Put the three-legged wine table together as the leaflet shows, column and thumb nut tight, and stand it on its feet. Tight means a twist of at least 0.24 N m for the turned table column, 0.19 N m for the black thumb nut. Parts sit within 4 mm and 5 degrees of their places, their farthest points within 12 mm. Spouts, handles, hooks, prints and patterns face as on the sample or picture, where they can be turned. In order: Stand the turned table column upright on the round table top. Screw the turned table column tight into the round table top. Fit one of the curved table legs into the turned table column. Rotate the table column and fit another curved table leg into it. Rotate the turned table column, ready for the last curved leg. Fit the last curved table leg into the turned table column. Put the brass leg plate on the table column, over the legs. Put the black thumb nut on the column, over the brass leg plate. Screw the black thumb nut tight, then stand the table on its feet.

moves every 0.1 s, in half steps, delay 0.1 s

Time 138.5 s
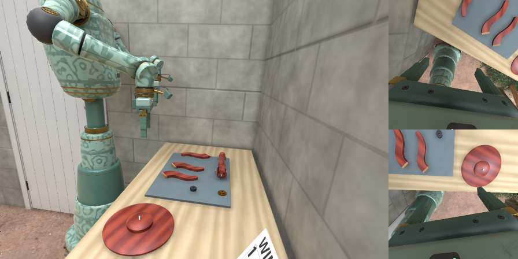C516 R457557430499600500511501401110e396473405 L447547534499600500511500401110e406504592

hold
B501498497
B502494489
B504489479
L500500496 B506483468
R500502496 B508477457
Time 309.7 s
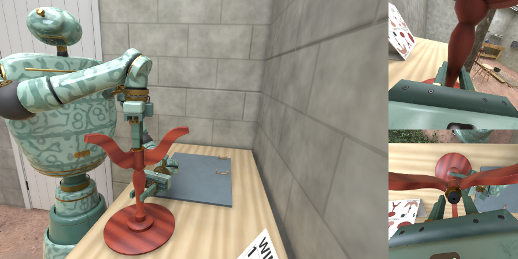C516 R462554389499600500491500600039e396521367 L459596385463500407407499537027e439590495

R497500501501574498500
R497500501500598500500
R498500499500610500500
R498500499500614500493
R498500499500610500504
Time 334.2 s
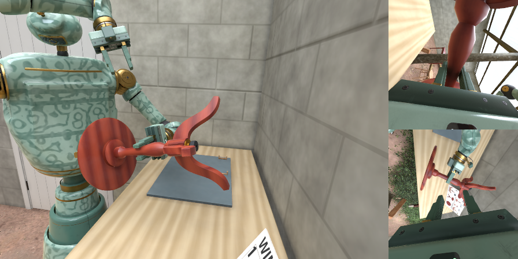C516 R445502412540586470589472537046e379467372 L462557383460501408481402507027e466574501

L504472497519502547500
L501474498519500547500
L503476499521500548500
L501478498521502548500
L503480499519502547500
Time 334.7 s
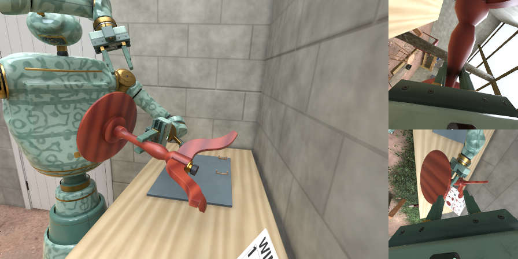C516 R445502412540586470589472537046e379467372 L463552382459501409529405486027e473567501

L503484499519500547500
L503484499521500548500
L501486498520502546500
L502492497518502545500
L504496497520502546500
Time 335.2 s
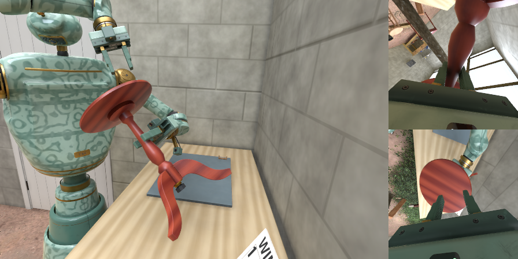C516 R445502412540586470589472537046e379467372 L464549381457501410567433468027e478561501

L503500499522502547500
L503506499522500547500
L504516497522500547500
L504528497520500546500
L501542498517502539500
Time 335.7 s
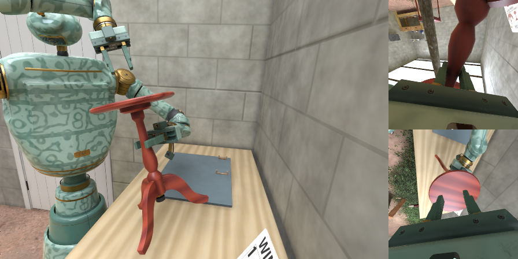C516 R445502412540586470589472537046e379467372 L466552380456501410588478457027e480558501

L501550498514500528500e481528494
L501542498509500517500e481526494
L500530500505500507500
L499512502
L499502502
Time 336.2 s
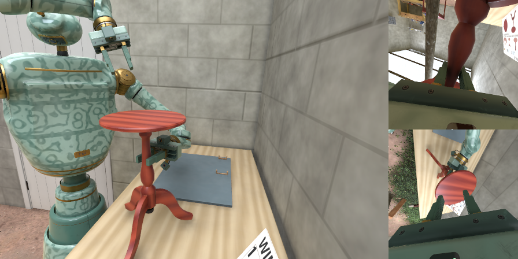C516 R445502412540586470589472537046e379467372 L466563380456501410590500456027e476563499

hold
L497496501499500502500
L497494501
hold
hold
hold
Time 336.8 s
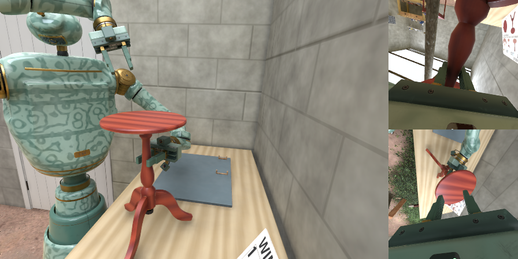C516 R445502412540586470589472537046e379467372 L467564380456501410590500456027e476564499

L497494501499500502500
hold
R496498503 L499496502
L499496502
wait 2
L497498501
L497502501
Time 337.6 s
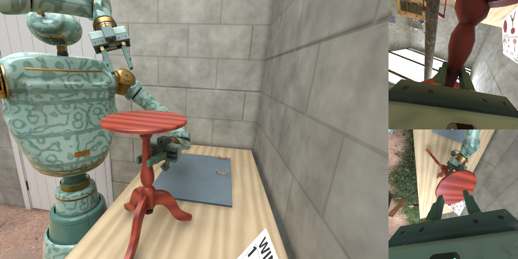C516 R445502412540586470589472537046e379467372 L467564380456500410590501456027e476564499

L497506501
L499506502
L499506502
L499506502500500500500
L497506501
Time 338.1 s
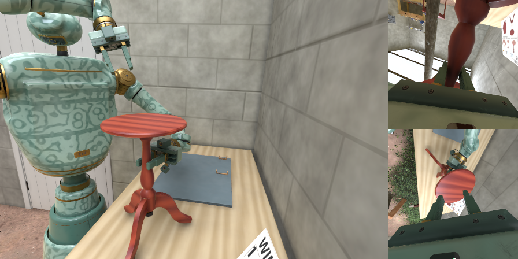C516 R445502412540586470589472537046e379467372 L467566380456500410590501456027e474565499

L497506501
L497506501e490512497
L499506502e486516497
L500508500
L500508500
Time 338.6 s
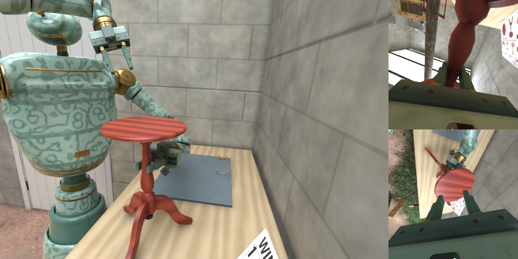C516 R445502412540586470589472537046e379467372 L467569380456500410590501456027e472568498

L497512501
L497496501500500500500
hold
hold
L499496502
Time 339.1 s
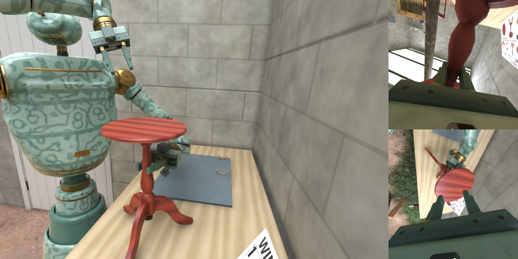C516 R445503412540586470589472537046e379467372 L467569380456500410590501456027e472568498

hold
hold
L499498502501500498540
L497498501501500498540
L497502501501500498533
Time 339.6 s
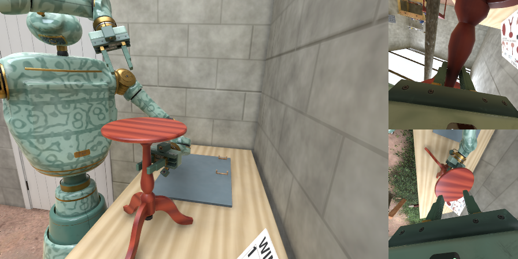C516 R445502412540586470589472537046e379467372 L467569380456500410590501456042e472568498

L499502502
hold
hold
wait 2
L501500503
L502500505
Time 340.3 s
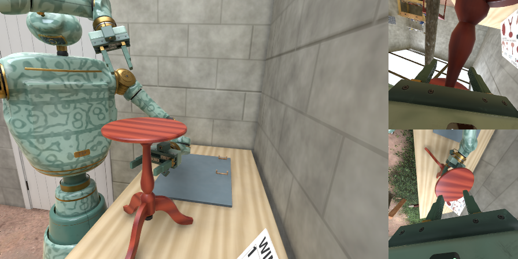C516 R445502412540586470589472537046e379467372 L466569380456500410590501456075e472568499

L505500512
L506502517
L509502521
L513502526
L515504534
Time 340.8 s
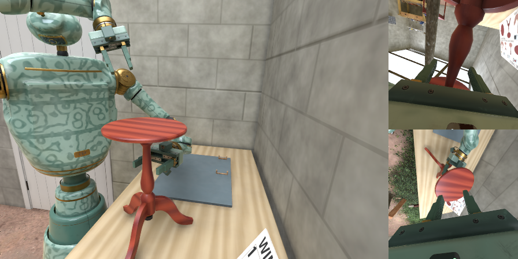C516 R445502412540586470589472537046e379467372 L468570383456500410590501456075e472568501

L518504542e494504531
L525502553e490506538
L530502561e485508542
L532500566e484504544
L530500565e484504541
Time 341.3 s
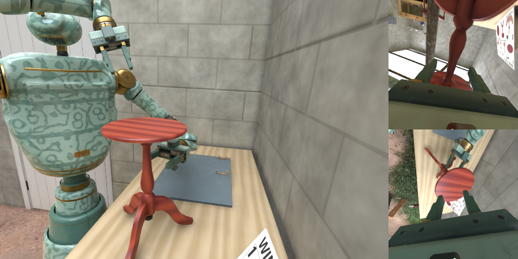C516 R445502412540586470589472537046e379467372 L475571397456501410590501456075e469569513

L524500550e486506529
L515500534e490506517
L507500516
hold
hold
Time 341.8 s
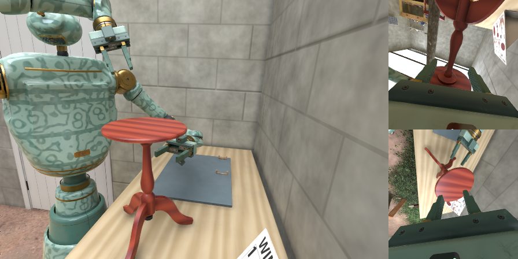C516 R445502412540586470589472537046e379467372 L479571407456501410590500456075e467570518

L500498500
hold
hold
hold
hold
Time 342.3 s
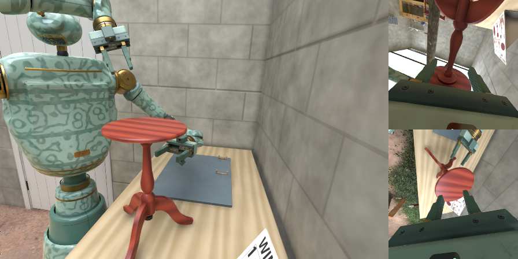C516 R445502412540586470589472537046e379467372 L480571407456500410590500456075e467570518

hold
hold
hold
hold
hold
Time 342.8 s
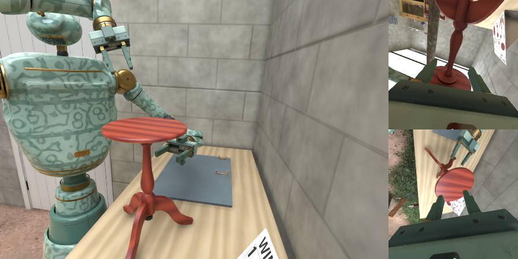C516 R445502412540586470589472537046e379467372 L480571407456500410590500456075e467570518

done
